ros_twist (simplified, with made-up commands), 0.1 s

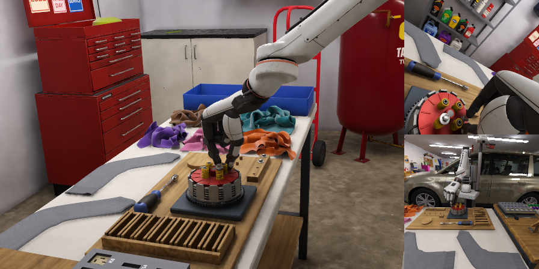R 634 99 107, 7 -8 -99, 100 -6 8, 3, tips 21 49 176, 22 84 178, 9 62 106, -14 57 94, -31 56 85. Base. Camera 11 933 506, 61 -74 -30, -78 -63 -4

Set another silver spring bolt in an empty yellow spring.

twist: {linear: {x: 0.000, y: 0.000, z: 0.000}, angular: {x: 0.00, y: 0.00, z: 0.00}}
gripper: {position: 0.002}
thumb: {thumb_x: 0.000, thumb_y: 0.014, thumb_z: -0.006}
index: {index_x: 0.003, index_y: -0.024, index_z: -0.001}
middle: {middle_x: 0.000, middle_y: 0.000, middle_z: 0.000}
ring: {ring_x: 0.000, ring_y: 0.000, ring_z: 0.000}
little: {little_x: 0.000, little_y: 0.000, little_z: 0.000}
cmd_vel: {linear: {x: 0.000, y: 0.000}, angular: {z: 0.00}}
